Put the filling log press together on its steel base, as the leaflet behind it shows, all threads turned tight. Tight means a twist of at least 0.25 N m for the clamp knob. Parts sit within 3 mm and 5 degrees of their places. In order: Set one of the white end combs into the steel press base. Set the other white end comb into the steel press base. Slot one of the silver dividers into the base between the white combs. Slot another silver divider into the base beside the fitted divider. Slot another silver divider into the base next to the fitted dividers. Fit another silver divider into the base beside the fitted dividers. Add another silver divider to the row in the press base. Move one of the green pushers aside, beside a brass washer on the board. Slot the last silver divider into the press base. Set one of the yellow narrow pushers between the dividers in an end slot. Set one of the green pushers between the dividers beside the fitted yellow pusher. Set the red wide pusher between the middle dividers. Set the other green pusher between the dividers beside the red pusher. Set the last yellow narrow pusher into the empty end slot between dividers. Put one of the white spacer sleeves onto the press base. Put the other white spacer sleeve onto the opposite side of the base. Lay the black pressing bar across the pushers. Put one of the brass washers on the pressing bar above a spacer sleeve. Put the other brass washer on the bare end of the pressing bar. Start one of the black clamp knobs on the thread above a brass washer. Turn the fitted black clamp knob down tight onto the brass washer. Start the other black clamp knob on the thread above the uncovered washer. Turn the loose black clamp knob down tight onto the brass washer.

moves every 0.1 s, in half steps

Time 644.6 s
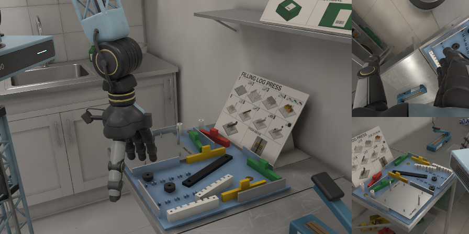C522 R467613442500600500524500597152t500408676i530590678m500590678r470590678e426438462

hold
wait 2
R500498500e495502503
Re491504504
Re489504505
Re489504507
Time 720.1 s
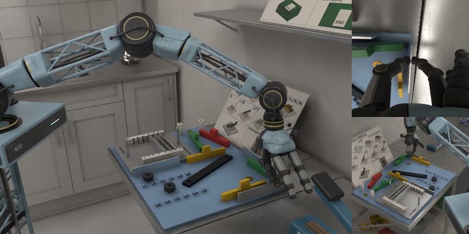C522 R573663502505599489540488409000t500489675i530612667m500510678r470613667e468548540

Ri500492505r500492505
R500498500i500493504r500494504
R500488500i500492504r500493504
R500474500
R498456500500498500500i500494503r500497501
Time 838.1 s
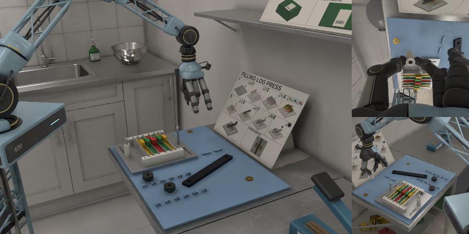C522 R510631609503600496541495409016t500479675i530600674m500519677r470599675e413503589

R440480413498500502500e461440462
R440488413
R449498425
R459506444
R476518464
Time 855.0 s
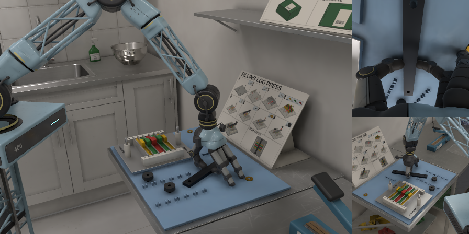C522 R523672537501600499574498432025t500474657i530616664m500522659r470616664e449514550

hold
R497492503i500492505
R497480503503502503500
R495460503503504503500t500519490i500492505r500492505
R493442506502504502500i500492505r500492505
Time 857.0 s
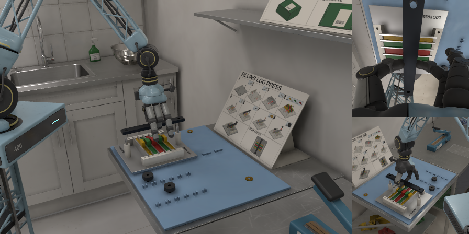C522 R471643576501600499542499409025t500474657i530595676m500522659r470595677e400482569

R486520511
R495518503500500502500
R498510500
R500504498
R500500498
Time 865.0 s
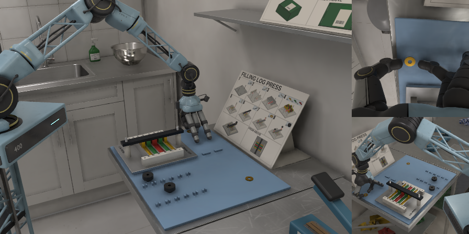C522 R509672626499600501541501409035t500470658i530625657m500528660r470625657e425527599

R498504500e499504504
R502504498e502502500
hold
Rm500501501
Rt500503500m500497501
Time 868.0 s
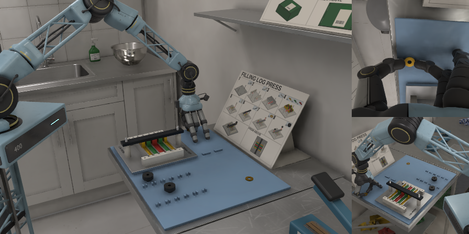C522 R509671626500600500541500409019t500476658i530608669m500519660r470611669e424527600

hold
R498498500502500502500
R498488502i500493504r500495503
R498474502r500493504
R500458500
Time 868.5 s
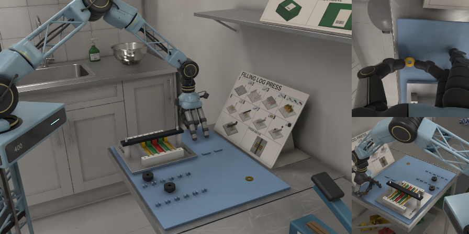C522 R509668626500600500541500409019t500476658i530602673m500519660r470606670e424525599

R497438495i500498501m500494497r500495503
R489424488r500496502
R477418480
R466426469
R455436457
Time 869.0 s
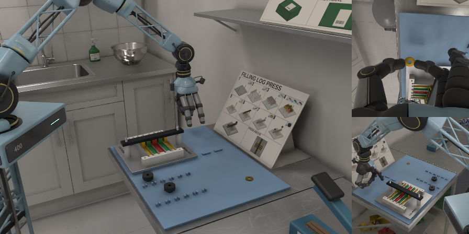C522 R503648621500600501541501409019t500476658i530601674m500519660r470600674e416511594

R448448450
R443458445
R440468442
R437474440
R437480438
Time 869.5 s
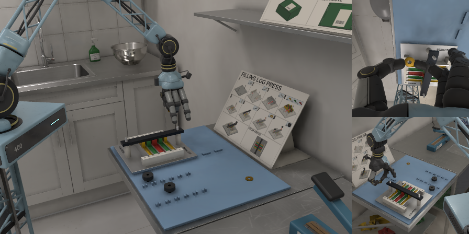C522 R487638606500600501541501409019t500476658i530601674m500519660r470600674e405494584

R437484438e459456470
R435488439
R433490439
R435494437
R435496439498500500500
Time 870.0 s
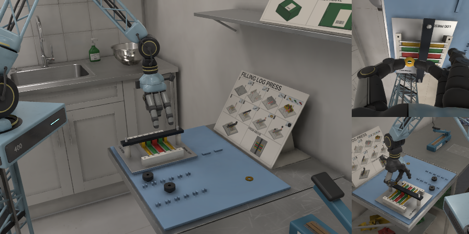C522 R470636589500600501541501409019t500476658i530601674m500519660r470600674e395482573

R435498439
R435500439
R435504437
R435510439
R437516440
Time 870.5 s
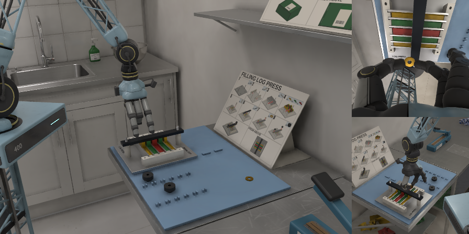C522 R453637573500600501541500409019t500476658i530601674m500519660r470600674e387474562

R447526448
R461534462
R476536477
R490532490
R497524497
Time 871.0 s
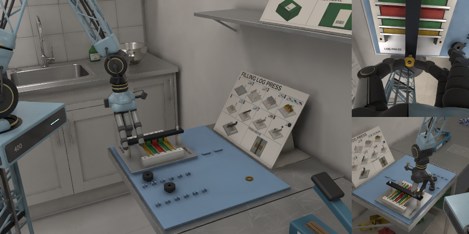C522 R445645566500600500541500409019t500476658i530601674m500519660r470600674e390474560

R502514500
R500506500
hold
hold
R500500500
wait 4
R502500500
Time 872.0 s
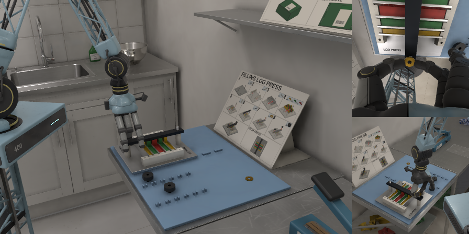C522 R445647566500600500541500409019t500476658i530601674m500519660r470600674e392475561

R503502497500500502500
R503504497
R502506498
hold
R500504500
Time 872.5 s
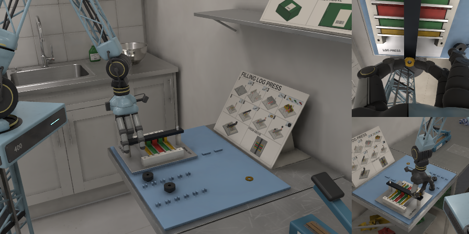C522 R446648565499600500541501409019t500476658i530601674m500519660r470600674e394475561

R500506500
R500506500
R500506500
R500506500
R500508500
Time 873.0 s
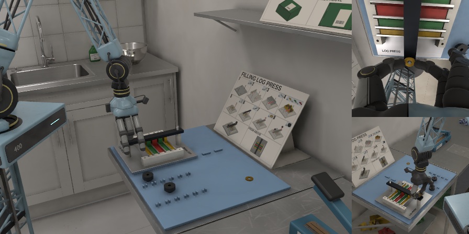C522 R446649565499600500541501409019t500476658i530601674m500519660r470600674e395476562

R500508498
R500508498
R500508500
R498506500
hold
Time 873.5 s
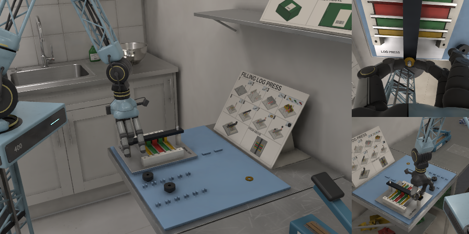C522 R446651565499600500541501409019t500476658i530601674m500519660r470600674e397477562

hold
hold
Rt500502499m500497498
R500502500t500501500m500499500
Rt500499500m500501500
hold
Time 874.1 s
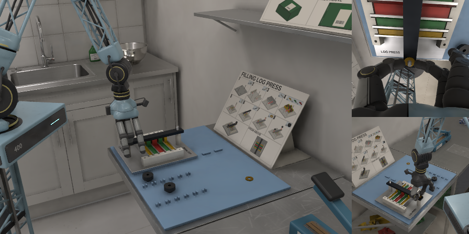C522 R446652565499600500541501409020t500476658i530601674m500519660r470600674e398478562

Rt500498500m500502500
Rt500496500i500510494m500505500r500510494
Rt500493500i500516490m500508500r500516490
Rt500495500i500516489m500507500r500518488
Rt500498500i500514490r500513491
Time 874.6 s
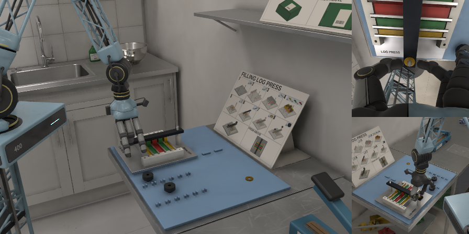C522 R446652565499600501541501409034t500470658i530616664m500527660r470617663e398478562

Ri500509493r500509493
R500498500i500506495r500505496
R500488500r500502498
R503478497i500503497r500502498
R519474492
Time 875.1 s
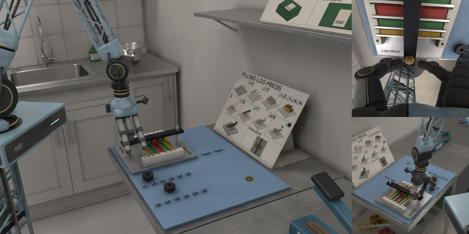C522 R446649565499600501541501409035t500470658i530622659m500528660r470622659e395476561

R541474483r500503497
R568482473i500504496
R586492464e540520503
R596498460e550526505
R596500460t500499500m500501500e555528500
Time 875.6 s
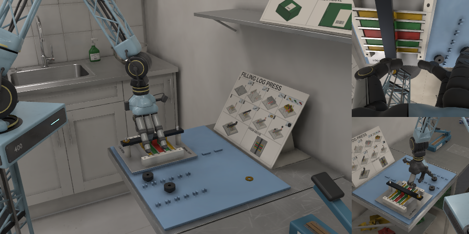C522 R464646558499600501541501409035t500470658i530622659m500528660r470622659e402479560

R595500458e558528495
R596500460e558528493
R598500462e556530492
R596500460e555532490
R595500458
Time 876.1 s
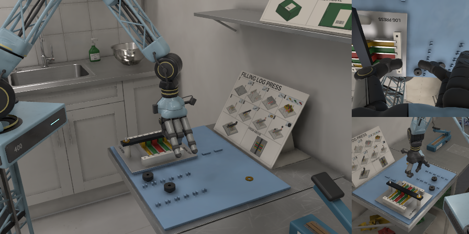C522 R492646546498600501541501409036t500469658i530622659m500529660r470622659e418487558

R596498460
R596500460500502498500
R596500460
R596502460
R596504460
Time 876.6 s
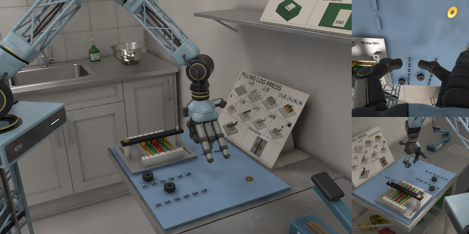C522 R518646536498600500541501409036t500469658i530622659m500529660r470622659e433498554

R596508460
R596510462
R594516463
R592524463
R588536464e559574479
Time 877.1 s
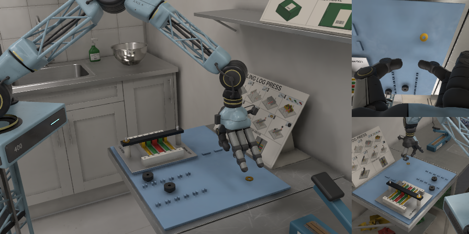C522 R541649526498600500540501409036t500469658i530622659m500529660r470622659e450514548

R581546468
R562552476
R541552483
R521544491
R509534496
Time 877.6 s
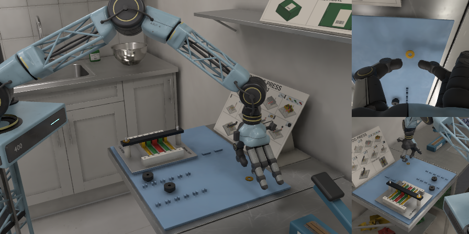C522 R556663520498600501540501408036t500469658i530622659m500529660r470622659e461532543

R502522500
R500512500
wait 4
R500500500
hold
hold
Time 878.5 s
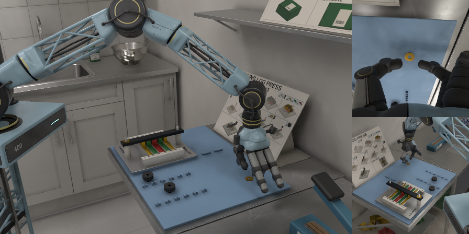C522 R556666520499600501540501408036t500469658i530622659m500529660r470622659e462533542

R498512500
R498522502
R498526502500498500500
R498522502
R498518500
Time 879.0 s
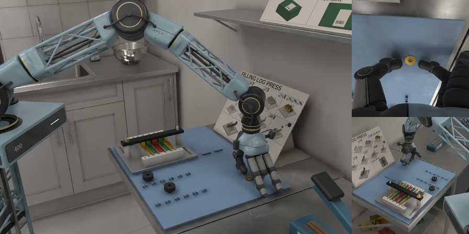C522 R556670521499600501541501409036t500469658i530622659m500529660r470622659e464536542

R500512500
R502508498
R500506498
R500506500
R500506500
Rt500502500i500503498m500499501r500502498
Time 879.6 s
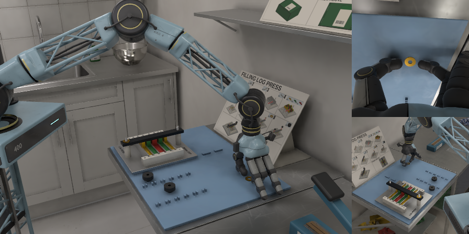C522 R556672521499600501541501409036t500469658i530622659m500528660r470622659e464537542

Rt500505500m500495501
hold
Rt500504500m500495500
Rt500503500m500495500
Rt500503500m500495500
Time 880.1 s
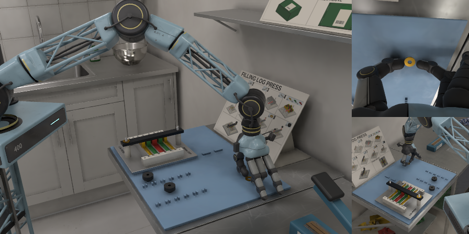C522 R556672521499600501541501409026t500474658i530624657m500524660r470621660e464537542

R498506500m500495500
Rt500503500m500495500
Rt500503500
Rt500504500m500496500
Rm500496500
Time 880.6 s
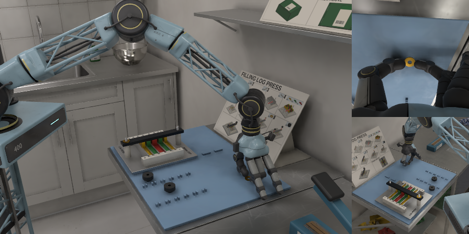C522 R556672521499600501541501409019t500477658i530625657m500519660r470621660e464537542

Rt500504500m500500501
Rt500501499i500499501m500498499
Rt500502499i500493506m500495498r500499501
Rr500495504
Rt500503499i500492506r500494505
R500504498i500492506r500494505
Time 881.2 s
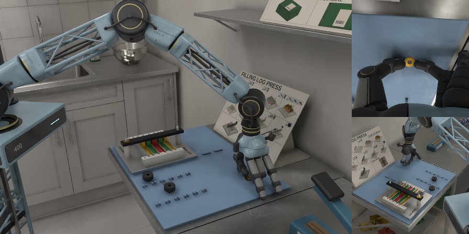C522 R556672521499600501541501409018t500476658i530619662m500518660r470618663e464537542

R500502498i500492506r500495504
Ri500492505
R500500498i500492505r500497502
Ri500492505
R498498500i500492505m500495498
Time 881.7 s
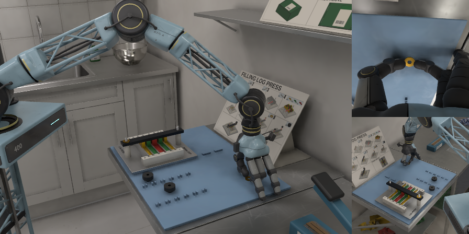C522 R556672520499600501541501409018t500477658i530610668m500518660r470612668e464537542

Ri500492505r500498501
R498496502500500500500i500492505r500497502
R498496502r500496502
hold
Rr500496502
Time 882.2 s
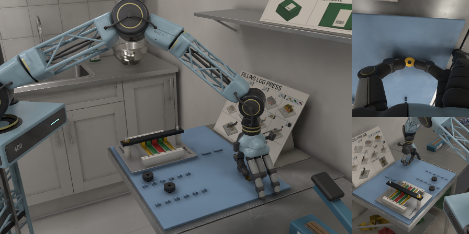C522 R556672520499600500541501409018t500477658i530608669m500518660r470609669e464537542

Rr500494504
hold
R499496504
R497490505i500494503r500496502
R497480505
R495464507
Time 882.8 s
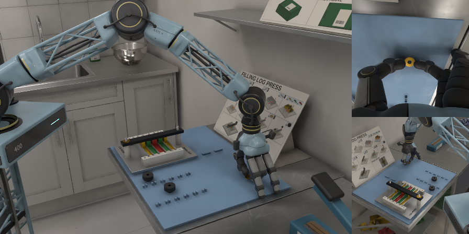C522 R556670520499600500541501409018t500477658i530605671m500518660r470606671e463535542

R495452507i500495503r500496502
R487440515r500496502
R475430528
R464434541e460444533
R457444546
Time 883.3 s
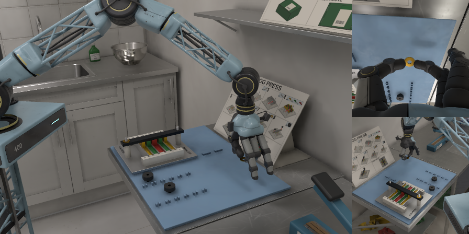C522 R552656525500600500541500409018t500477658i530600674m500518660r470601673e456523547

R452458552
R449464556
R446472561
R444478562
R444482562
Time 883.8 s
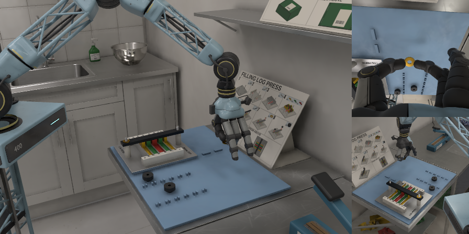C522 R537645542500600500541500409018t500477658i530600674m500518660r470601673e443510556

R444486562
R445488564
R443492564
R442494562
R442496562e455480537
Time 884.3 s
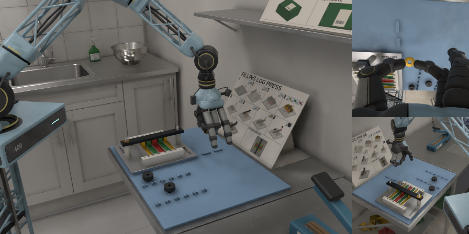C522 R524642557500600500541500409018t500477658i530600674m500518660r470601673e432501564

R443496564e455482537
R443498564
R445498564
R444500562
R443500564
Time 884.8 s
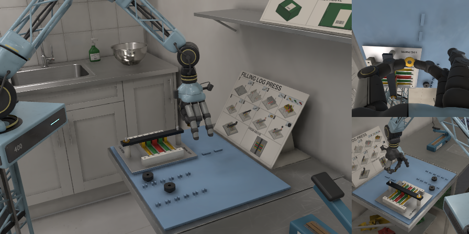C522 R507642576500600500541500409018t500477658i530600674m500518660r470601673e420496573

R444502562
R452508552
R464512541
R479518523
R490520510
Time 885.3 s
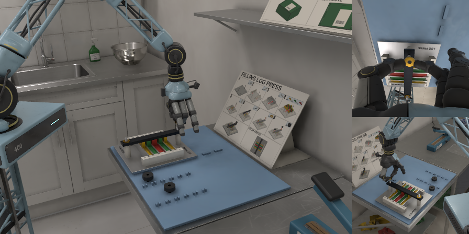C522 R496644588500600500541500409018t500477658i530600674m500518660r470601673e413495578

R498516502
R500510500
hold
hold
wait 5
R500502498
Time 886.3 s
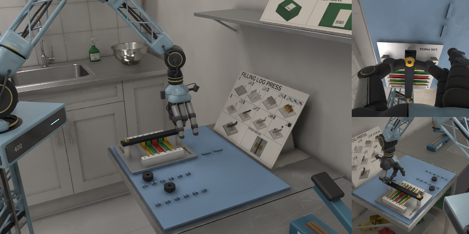C522 R495647588499600500541500409018t500477658i530600674m500518660r470601673e414496579

R501504496498500502500
R501504496
R502504498
R500504500
R500506500
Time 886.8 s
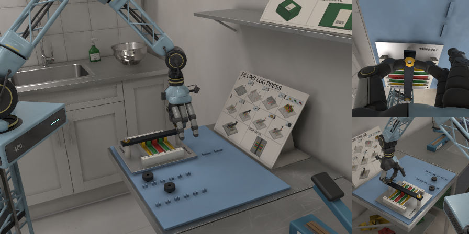C522 R496648588498600499541500409018t500477658i530600674m500518660r470601673e415497579

R500506500
R500504498
R500504498
R500508500
R500508500
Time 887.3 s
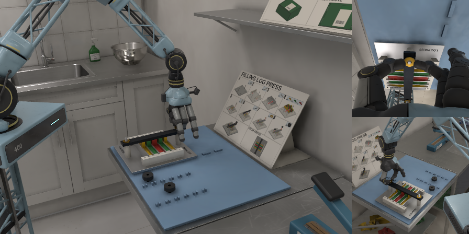C522 R496650588498600499541500409018t500476658i530600674m500518660r470601673e416498579

R500508500
R500508500
R500508500
hold
R498502498
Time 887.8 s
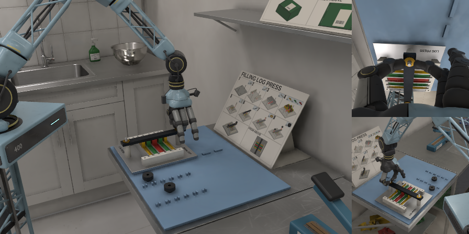C522 R496652588498600499541500409018t500476658i530600674m500518660r470601673e417499580

hold
R500500500
hold
Rt500502499m500497499
Rt500501500m500499500
R500502498t500499500m500501500
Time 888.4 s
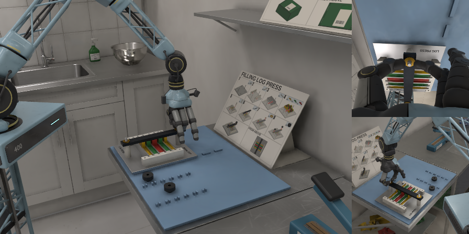C522 R496652588498600499541500409018t500477658i530600674m500518660r470601673e417499580

hold
R500500500t500498500m500502500
Rt500497500m500502500
Rt500494500i500504498m500506500r500504498
Rt500493500i500514491m500508500r500514492
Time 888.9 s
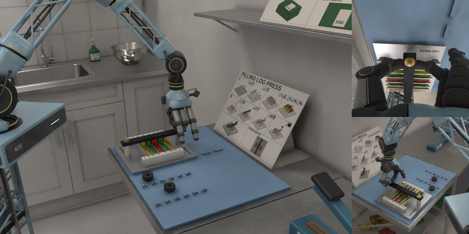C522 R496652588498600499541500409024t500473658i530601674m500521660r470602673e417499580

Rt500496500i500516490m500507500r500516490
Ri500516489r500513490
Ri500512491r500509493
Rr500508493
R500494500i500504496
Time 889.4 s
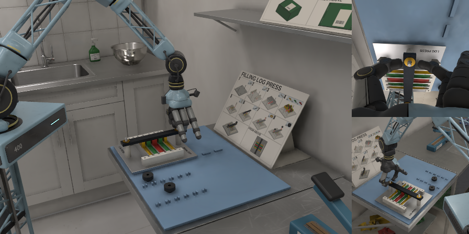C522 R496652588498600499541500409035t500469658i530623659m500528660r470622659e417499580

R500488500
R499474496r500503497
R498462492r500503497
R497458476t500497500i500501499m500504500
R496462454t500493501m500507501
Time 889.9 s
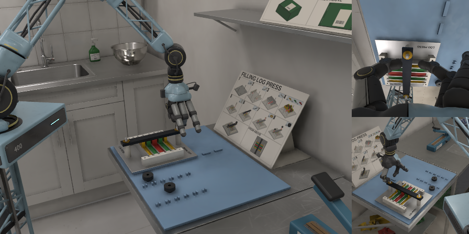C522 R495645586499600499541500409036t500469658i530624657m500529660r470619662e414495577

R495476442t500490506m500510506r500503497
R496490446500502500500t500489511m500511511
R496504462t500492510m500509510r500503497
R498512474m500504506r500503497
R499514486t500498503r500503497e506508507
